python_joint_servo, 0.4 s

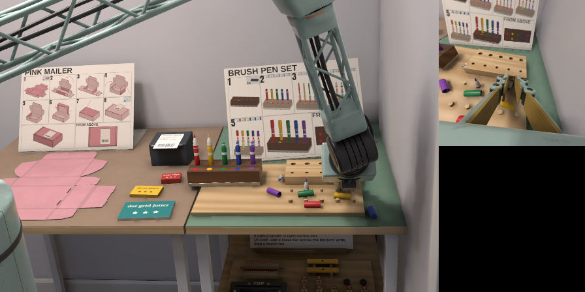R joints 63 69 94 -77 -49 20, 668 -706 829, 81 2 -59, 2 -100 0, 19. Torso joints 252. Base. Camera -761 -641 1519, 91 16 -38, 14 -99 -9
arm.servo_j([1.098, 1.212, 1.642, -1.342, -0.847, 0.352])
arm.gripper.move(0.019)
torso.move(0.252)
base.move(0.000, 0.000, 0.000)

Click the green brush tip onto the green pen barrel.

arm.servo_j([1.098, 1.224, 1.638, -1.331, -0.847, 0.338])
